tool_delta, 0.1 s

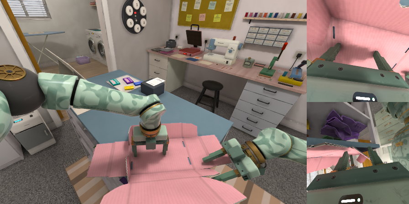R 202 433 237, -81 58 -7, 9 0 -100, 58. L -5 444 306, 0 100 0, 100 0 8, 100. Base. Head 0 35. Camera 1309, 1 56 83, 100 -2 0

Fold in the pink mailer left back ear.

R502499511500500500500 L499499512501499500501 B500500500
